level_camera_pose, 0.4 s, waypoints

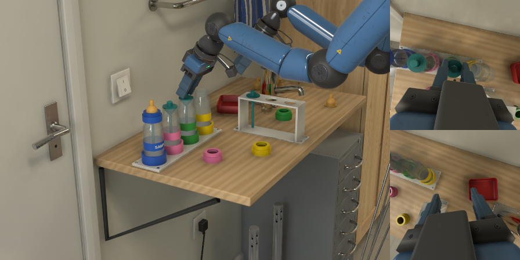R 123 556 1915, -57 82 2, 3 0 100, 65. L -39 573 1733, -42 87 26, 53 0 85, 29. Base. Camera 731, -1 37 93, 100 2 0
R531639729443582502503500600065 L490643683458587526553500585029 B500500500

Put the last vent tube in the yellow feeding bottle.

R537639718442582502503500600038 L494639678458587527554500584029
